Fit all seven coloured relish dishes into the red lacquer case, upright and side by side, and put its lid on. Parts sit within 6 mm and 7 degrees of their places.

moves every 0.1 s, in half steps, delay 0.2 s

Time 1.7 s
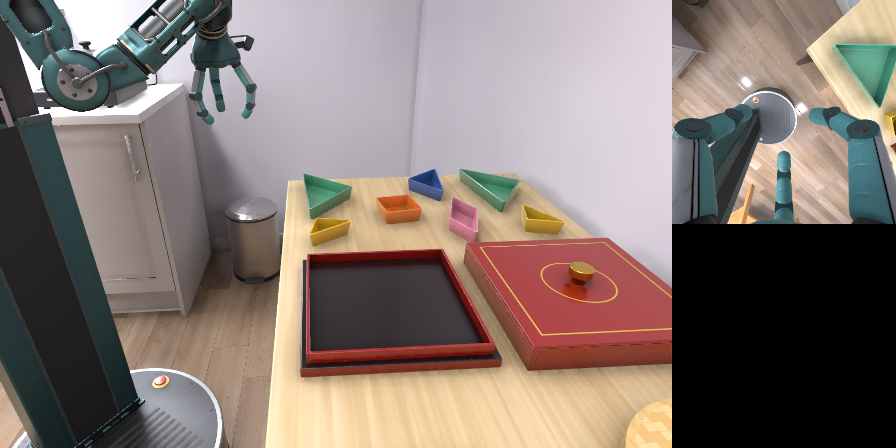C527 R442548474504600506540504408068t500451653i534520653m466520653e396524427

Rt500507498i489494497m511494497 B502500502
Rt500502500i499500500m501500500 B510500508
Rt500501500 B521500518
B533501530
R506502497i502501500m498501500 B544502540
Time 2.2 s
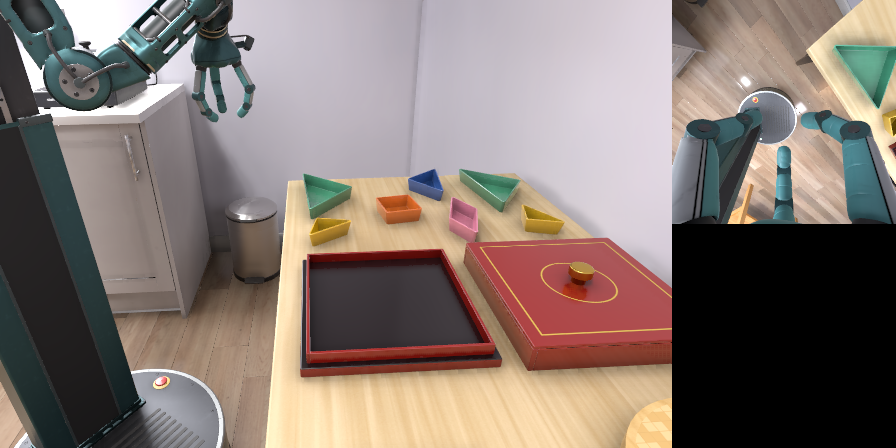C527 R442547474504600506541503409052t500462652i528516652m472516652e398524426

B554502547
B561503551
B565503557
B568504560
B569504560
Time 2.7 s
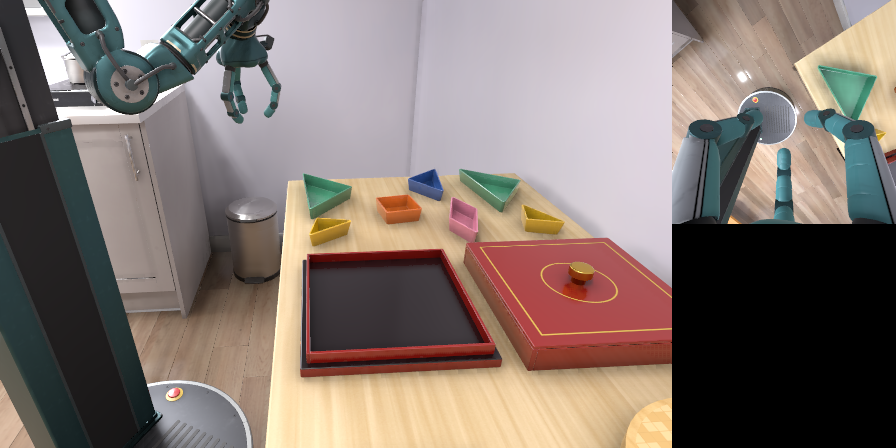C527 R456547474503600506555504417056t500463653i531518652m469518652e417524420

B568504559
B563503554
B557503549
B549502542
B540502534
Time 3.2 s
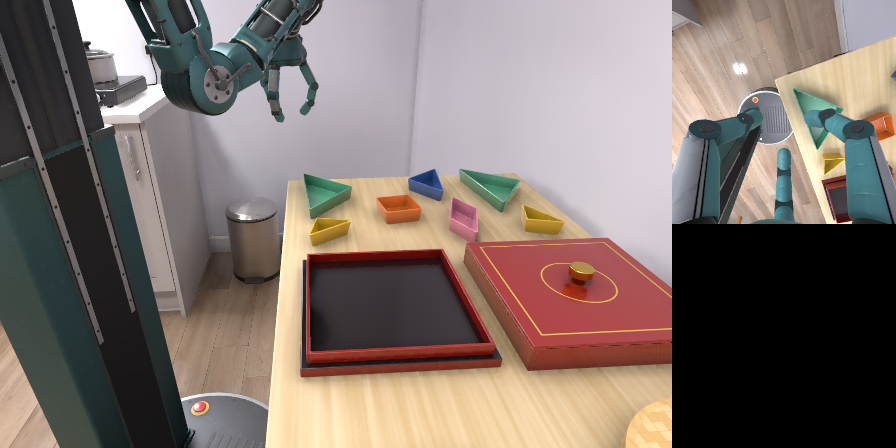C527 R475548477501600507571504430056t500463653i531518652m469518652e448524416

B529501524
B517501514
R496498500 B509501508
R496498500 B512501517
B525501534
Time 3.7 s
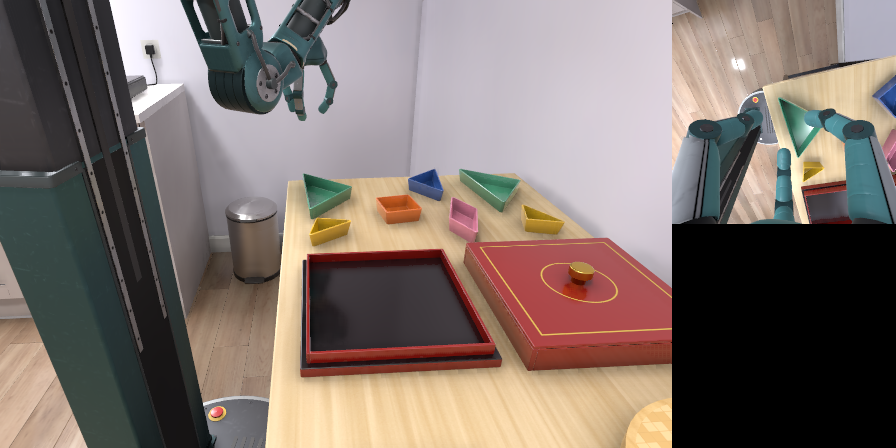C527 R484548480500600507578504437056t500463653i531518652m469518652e465524417

B538502549
R513504501499500502500 B543503553
R515504502 B538502548
B527501532
hold
